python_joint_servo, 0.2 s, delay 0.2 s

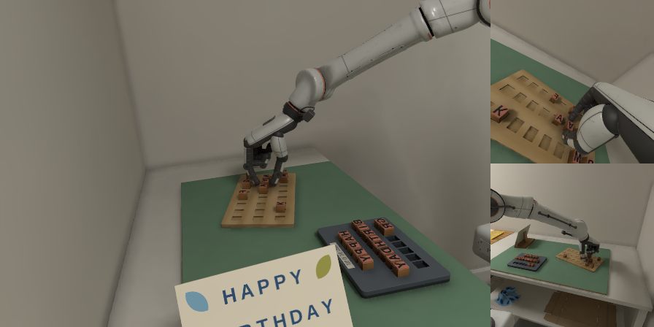R joints 44 21 96 17 31 -44, 594 -424 46, 4 -2 -100, 89 -45 4, 11, tips 22 43 176, 22 90 178, 9 62 105, -14 57 94, -30 55 85. Torso joints 410. Base. Camera 890 456 431, -25 -91 -34, -95 30 -9
arm.servo_j([0.764, 0.368, 1.681, 0.298, 0.536, -0.767])
arm.gripper.move(0.011)
arm.move_thumb(0.022, 0.043, 0.176)
arm.move_index(0.022, 0.090, 0.178)
arm.move_middle(0.009, 0.062, 0.105)
arm.move_ring(-0.014, 0.057, 0.094)
arm.move_little(-0.030, 0.055, 0.085)
torso.move(0.410)
base.move(0.000, 0.000, 0.000)

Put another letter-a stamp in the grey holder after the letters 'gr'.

arm.servo_j([0.764, 0.364, 1.673, 0.284, 0.548, -0.759])
arm.gripper.move(0.004)
arm.move_thumb(0.022, 0.047, 0.176)
arm.move_index(0.023, 0.083, 0.178)
arm.move_ring(-0.014, 0.057, 0.093)
arm.move_little(-0.030, 0.056, 0.084)
